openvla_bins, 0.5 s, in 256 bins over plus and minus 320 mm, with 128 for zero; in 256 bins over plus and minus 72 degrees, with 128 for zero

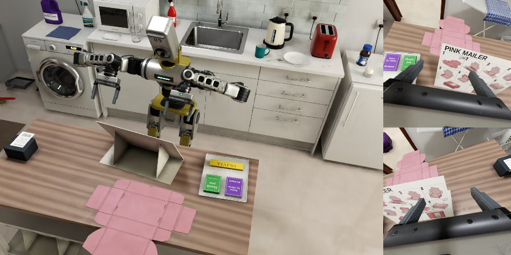R -452 -145 1747, -24 97 -4, -95 -23 22, 110. L -73 -54 1658, -25 97 -5, -95 -23 23, 110. Base. Camera 1373, 3 -76 -65

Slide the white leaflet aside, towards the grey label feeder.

128 128 128 128 128 128 255 127 128 128 128 128 128 255 128 128 134
